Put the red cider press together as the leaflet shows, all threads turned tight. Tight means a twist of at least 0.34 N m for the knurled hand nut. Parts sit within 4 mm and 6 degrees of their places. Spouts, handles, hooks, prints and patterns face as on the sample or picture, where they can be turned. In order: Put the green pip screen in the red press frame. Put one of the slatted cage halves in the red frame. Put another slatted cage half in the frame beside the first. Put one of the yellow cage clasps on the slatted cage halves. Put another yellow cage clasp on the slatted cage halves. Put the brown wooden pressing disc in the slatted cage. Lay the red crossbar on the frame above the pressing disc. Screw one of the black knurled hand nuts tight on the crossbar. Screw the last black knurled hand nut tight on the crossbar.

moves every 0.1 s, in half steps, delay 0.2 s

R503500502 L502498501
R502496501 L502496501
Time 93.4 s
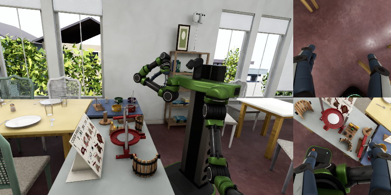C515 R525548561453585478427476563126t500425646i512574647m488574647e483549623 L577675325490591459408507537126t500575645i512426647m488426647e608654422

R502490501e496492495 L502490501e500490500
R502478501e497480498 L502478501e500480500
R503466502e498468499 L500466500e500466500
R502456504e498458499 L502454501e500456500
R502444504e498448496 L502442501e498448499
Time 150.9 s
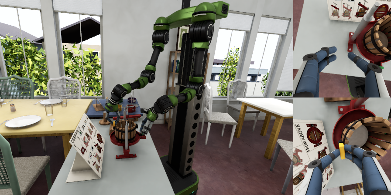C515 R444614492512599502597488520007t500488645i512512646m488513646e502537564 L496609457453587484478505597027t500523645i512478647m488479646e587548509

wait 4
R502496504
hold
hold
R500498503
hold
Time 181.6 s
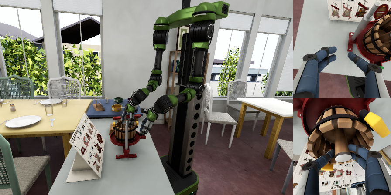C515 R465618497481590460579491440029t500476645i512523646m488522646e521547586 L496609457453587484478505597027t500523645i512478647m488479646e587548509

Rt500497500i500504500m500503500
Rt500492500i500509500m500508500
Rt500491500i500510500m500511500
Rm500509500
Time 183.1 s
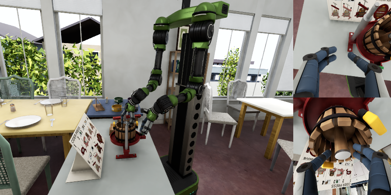C515 R465615497481590460579491440053t500464645i512535647m488535646e522547587 L496609457453587484478505597027t500523645i512478647m488479646e587548509

R483412555502506507500
R477418586504510508500
R472424608503512510500
R477434624504514508500
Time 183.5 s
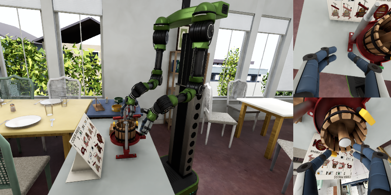C515 R463603502478590461578493438053t500464645i512535647m488535646e523547591 L496609457453587485478505597027t500523645i512478647m488479646e587548509

R483446636504516508500
R491462642505518506500
R498480646506520505500
R503498646508522503500
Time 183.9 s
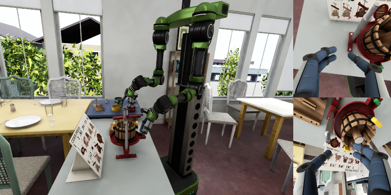C515 R459592524471589466573497432053t500464645i512535647m488535646e531548606 L496609457453587484478505597027t500523645i512478647m488479646e587548509

R503514646509522502500
R498526646513524500500
R494534645516524499500
R492536643518526496500
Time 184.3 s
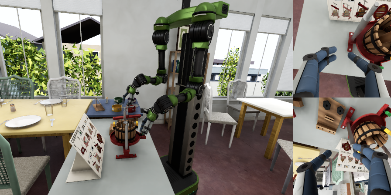C515 R459592545467590472566501425053t500464645i512535647m488535646e538546616 L496609457453587484478505597027t500523645i512478647m488479646e587548509

R492538643521526493500
R492538643524526488500
R492538643528526486500
R491538642532526482500
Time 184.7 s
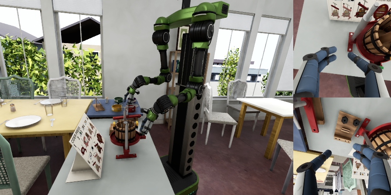C515 R457598568466593485555507417053t500464645i512535647m488535646e547544621 L496609457453587484478505597027t500523645i512478647m488479646e587548509

R491538642536526477500
R489540635537526475500
R490542627538526474500
R491542602533522477500
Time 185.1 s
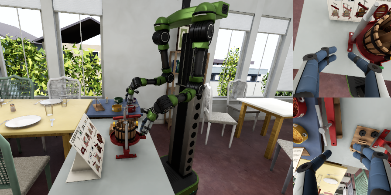C515 R456605591475597505544516412053t500464645i512535647m488535646e552543616 L496609457453587484478505597027t500523645i512478647m488479646e587548509

R495540572523516483500
R495530542515508491500
R500518520
hold
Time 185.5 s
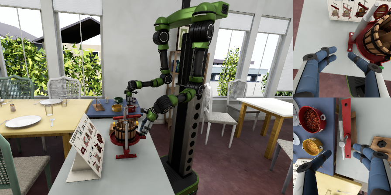C515 R455612607489597523536526410053t500464645i512535647m488535646e547546608 L496609457453587484478505597027t500523645i512478647m488479646e587548509

hold
hold
R502500501
hold
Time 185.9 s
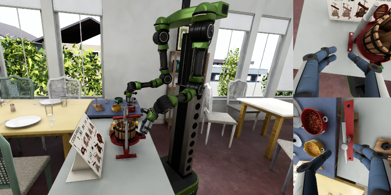C515 R455613608490596525536528411053t500464645i512535647m488535646e546546607 L496609457453587484478505597027t500523645i512478647m488479646e587548509

Rt500505500i500495500m500495500
hold
Ri500495500
Rt500503500
Rt500509498i500493499m500493499
Rt500503500i500497500m500498500
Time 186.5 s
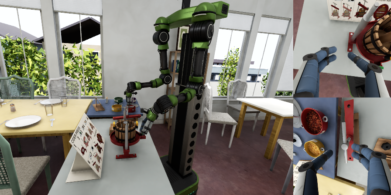C515 R455613608490596525536528411045t500469645i512531647m488531646e546546607 L496609457453587484478505597027t500523645i512478647m488479646e587548509

R502506501t500499500i500501500m500500501
R499520502500502500500t500496501i500502500
R499536502i500502500m500502500
R499548502
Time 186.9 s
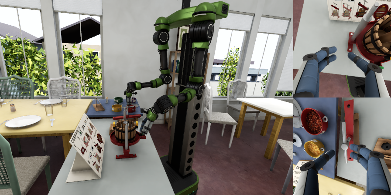C515 R455613608490596525536528411037t500473645i512527646m488528646e546546607 L496609457453587484478505597027t500523645i512478647m488479646e587548509

R499550502
R500544500
R502530501
hold
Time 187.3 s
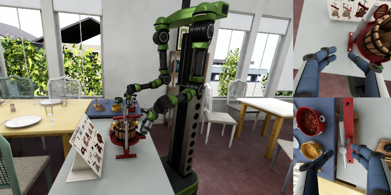C515 R454620609490596526535528411042t500470645i512529646m488529646e544546606 L496609457453587484478505597027t500523645i512478647m488479646e587548509

R502506501
hold
hold
hold
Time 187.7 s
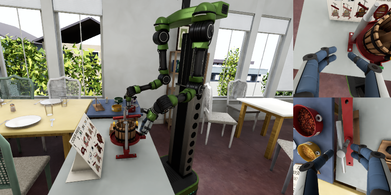C515 R454624609490596526535528411042t500470645i512529646m488530646e543547606 L496609457453587484478505597027t500523645i512478647m488479646e587548509

Rt500505500i500495500m500495500
hold
hold
Rt500505500i500495500m500496500
Rt500505500i500496500m500496500
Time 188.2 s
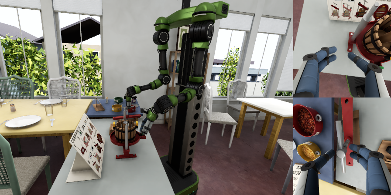C515 R454624609490596526535528411034t500474645i512525646m488526646e543547606 L496609457453587484478505597027t500523645i512478647m488479646e587548509

Ri500496500m500496500
Rt500505500i500496500m500496500
Rt500504500i500496500m500496500
Rt500505500i500496500m500496500
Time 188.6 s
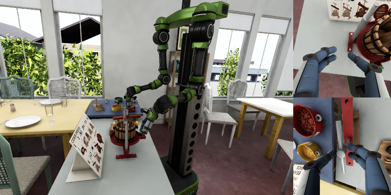C515 R454624609490596526535528411025t500479645i512521646m488522646e543547606 L496609457453587484478505597027t500523645i512478647m488479646e587548509

Rt500499500i500496500m500496500
Ri500496500m500496500
Ri500496500m500496500
Ri500495500m500496500
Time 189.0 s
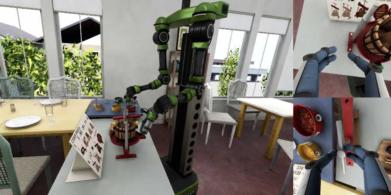C515 R454624609490596526535528411019t500481646i512517646m488517646e543547606 L496609457453587484478506597027t500523645i512478647m488479646e587548509

Ri500501500m500496500
Ri500501500m500496500
Rm500498500
Rt500512496i500490497m500492497
Rt500520492i500483494m500486494
R502496501t500517492i500485494m500487494
R502488501t500519491i500484493m500486493
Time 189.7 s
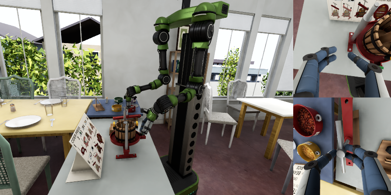C515 R454624609490596526535527411016t500480645i512515647m488513647e543547606 L496609457453587484478505597027t500523645i512478647m488479646e587548509

R502476501t500522490i500482492m500483492
R502460501t500524488i500479491m500481491
R502448501t500527486i500477489m500478489
R503446500t500528484i500474487m500476487
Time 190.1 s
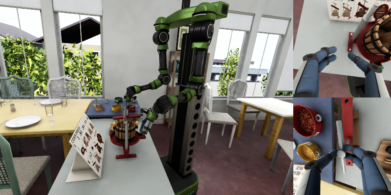C515 R454623609490596525535527410012t500483644i512513646m488512646e543547606 L496609457453587484478506597027t500523645i512478647m488479646e587548509

R504456498i500474486
R502462497
R502474497
hold
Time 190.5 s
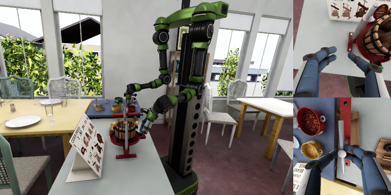C515 R454617609490596525535527410011t500484644i512513646m488512646e545546607 L496609457453587484478506597027t500523645i512478647m488479646e587548509

hold
hold
R503476482500494500500
R505458464500486497500
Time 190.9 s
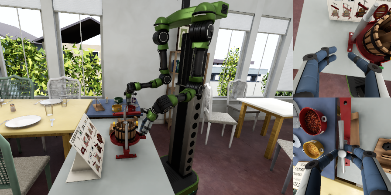C515 R454615609490596525535527410011t500484644i512513646m488512646e545546607 L496609457453587484478506597027t500523645i512478647m488479646e587548509

R507434435498476496500
R508416415498468496500
R509402401496462495500
R509396393496458495500
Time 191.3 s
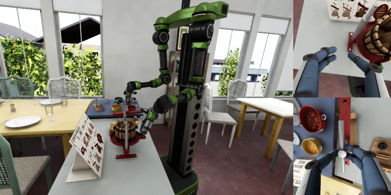C515 R454611604490597524541526412011t500484644i512513646m488512646e546546608 L496609457453587484478506597027t500523645i512478647m488479646e587548509

R512392390495458494500
R511392387495456494500
R511392387495456494500
R510394389496456495500
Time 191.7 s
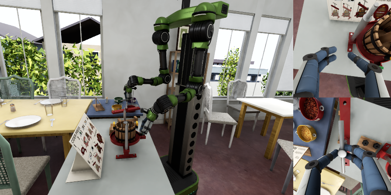C515 R455595586488597519562523425010t500484644i512513646m488512646e543546612 L496609457453587484478506597027t500523645i512478647m488479646e587548509

R510394389496456495500
R510394389496456495500
R511394387495456496500t500526486i500473486m500475487
R516398385495456496500
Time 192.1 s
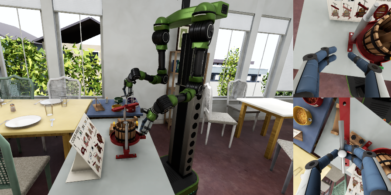C515 R457581570487598515577519439010t500485644i512513646m488512646e537547611 L496609457453587484478506597027t500523645i512478647m488479646e587548509

R524406382495454496500
R529418378496454495500
R534434372498454496500
R535450367498452496500
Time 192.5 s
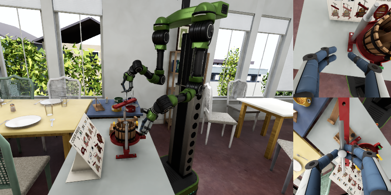C515 R459564549486599509591516462010t500484644i512513646m488511646e527548600 L496609457453587484478506597027t500523645i512478647m488479646e587548509

R531466362497452498500
R525480357497450498500
R516488355496452499500
R510496356496452499500
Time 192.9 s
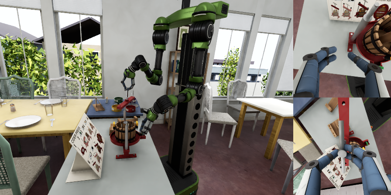C515 R463558531487599506598514484010t500484644i512513646m488511646e523548592 L496609457453587484478506597027t500523645i512478647m488479646e587548509

R505504367494456501500
R502510383496460502500
R502514416496470502500
R500516447496480502500
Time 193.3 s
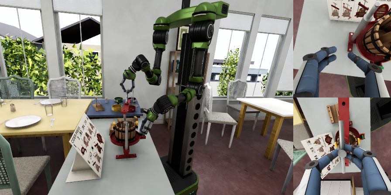C515 R465559508487599501599513509010t500484644i512513646m488511646e519545580 L496609457453587484478505597027t500523645i512478647m488479646e587548509

R501512476
R499506494i500473485
hold
hold
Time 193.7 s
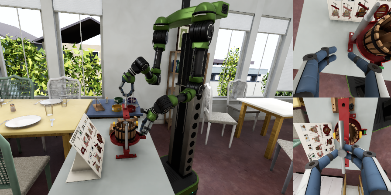C515 R465562496486599498596514523010t500484644i512513646m488511646e518544575 L496609457453587485478505597027t500523645i512478647m488479646e587548509

hold
hold
R503496502501500498500
R503498502502500497500
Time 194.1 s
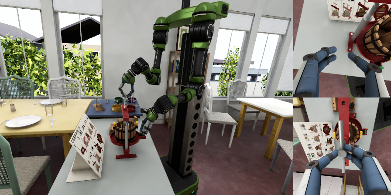C515 R465563496486599497596514523010t500484644i512513646m488511646e518544576 L496609457453587484478505597027t500523645i512478647m488479646e587548509

R503502502504500495500
R503502500502502494500
hold
hold
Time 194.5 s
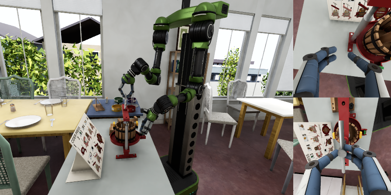C515 R465564496488599498596512523010t500484644i512513646m488511646e518544575 L496609457453587484478505597027t500523645i512478647m488479646e587548509

R503492502501500498500
hold
R502490504
hold
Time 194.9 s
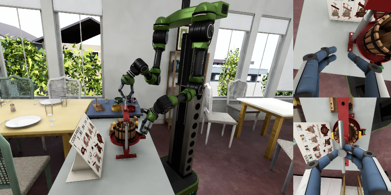C515 R465565495490599499597510523010t500484644i512513646m488511646e517544575 L496609457453587484478505597027t500523645i512478647m488479646e587548509

hold
R502492504
R502494504501500498500t500525487i500472484m500475486
R502496504
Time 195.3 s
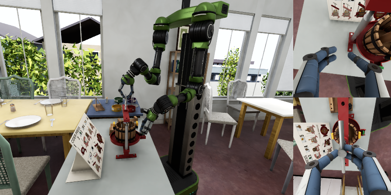C515 R465565495490600500597510523010t500484644i512513646m488511646e517544574 L496609457453587484478505597027t500523645i512478647m488479646e587548509

R500496503
R502494501
R504492501
R506492502
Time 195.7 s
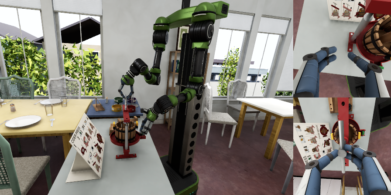C515 R465566496491600500597509523010t500484644i512512646m488511646e517544574 L496609457453587484478505597027t500523645i512478647m488479646e587548509

R508492503
R505492506
R502490507
R499490507
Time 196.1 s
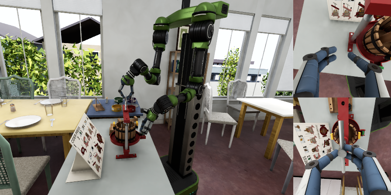C515 R465566495491600500597509523010t500484644i512512646m488511646e517544575 L496609457453587484478505597027t500523645i512478647m488479646e587548509

R498490503
R500492503
R503494500
R504496501
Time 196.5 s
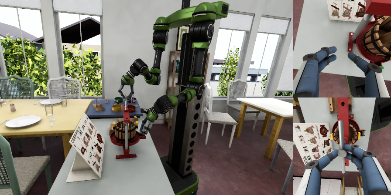C515 R465566496491600500597509523010t500484644i512512646m488511646e517544575 L496609457453587484478505597027t500523645i512478647m488479646e587548509

R504496501
R503496502
hold
hold
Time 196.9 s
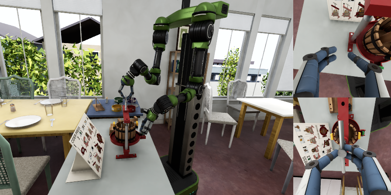C515 R465567496491600500597509523010t500484644i512512646m488511646e517544575 L496609457453587484478505597027t500523645i512478647m488479646e587548509

hold
R502498501
R502506501
R503516502
R502522504
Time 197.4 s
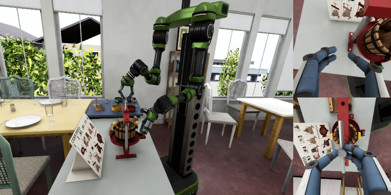C515 R465568496491600500597509523010t500484644i512512646m488511646e517544575 L496609457453587484478505597027t500523645i512478647m488479646e587548509

R502520504
R502512504
R502502501500500500500
hold
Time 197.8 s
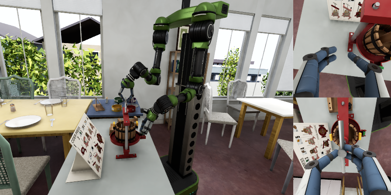C515 R465572496491600500597509523010t500484644i512512646m488511646e518544576 L496609457453587484478505597027t500523645i512478647m488479646e587548509

Rt500524488i500471483
R503492502
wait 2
R503500502t500513495i500485493m500486494
Rt500501500i500499500m500499500
Rt500499500i500501500m500502500
Rt500498500i500503500m500503500
